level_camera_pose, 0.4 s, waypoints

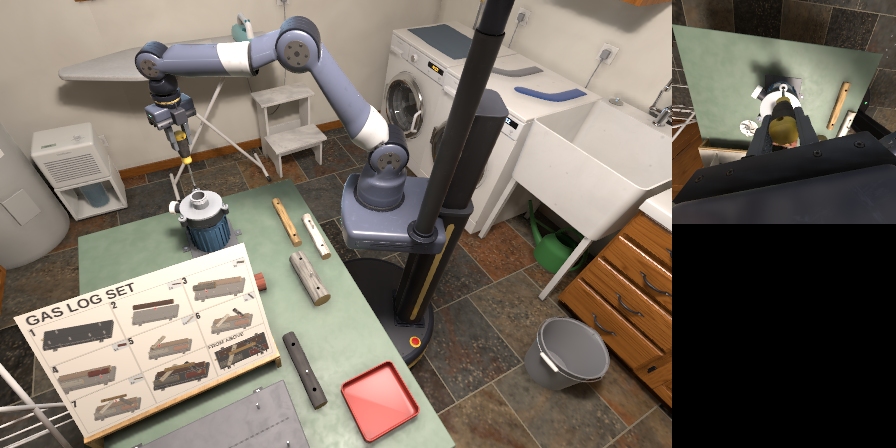R -403 598 838, 0 100 -1, 64 1 77, 31. Base. Camera 1724, 3 74 68, 100 -5 0
R399650459500600499564501577031 B500500500

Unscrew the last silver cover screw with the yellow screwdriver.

R399647459500600499589500546022
